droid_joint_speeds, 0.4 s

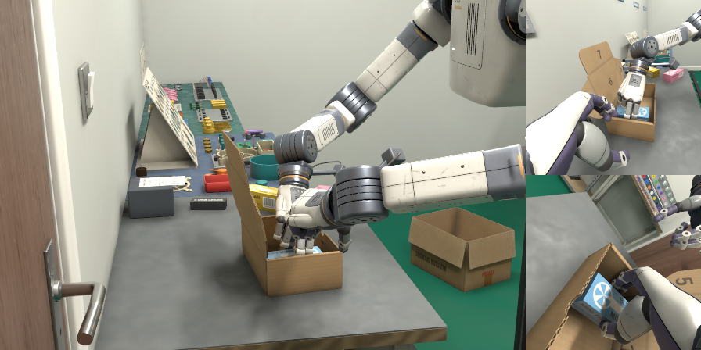R joints 40 17 -69 85 58 -51 -48, 483 70 42, 26 3 -97, -12 99 0, 47, tips 15 18 124, 24 79 125, 6 79 126, -10 43 56, -22 42 51. L joints 21 64 -41 97 124 -49 -47, 447 236 153, -21 -51 -84, -66 71 -26, 57, tips 14 -11 124, 23 -82 126, 6 -83 125, -10 -40 67, -21 -39 60. Torso joints 810. Base. Camera 644 1303 582, -8 -95 -28, -100 9 -2

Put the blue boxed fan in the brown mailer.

[0.00, 0.00, 0.00, -0.01, 0.00, 0.01, 0.00, 0.46, -0.002, -0.041, 0.005, 0.003, 0.026, 0.002, 0.001, 0.029, 0.003, 0.000, 0.000, 0.000, 0.000, 0.000, 0.000, 0.00, 0.00, 0.00, 0.00, 0.00, 0.00, 0.00, 0.40, 0.000, 0.000, 0.000, 0.000, 0.000, 0.000, 0.000, 0.000, 0.000, 0.000, 0.000, 0.000, 0.000, 0.000, 0.000, 0.000, 0.000, 0.000, 0.000]
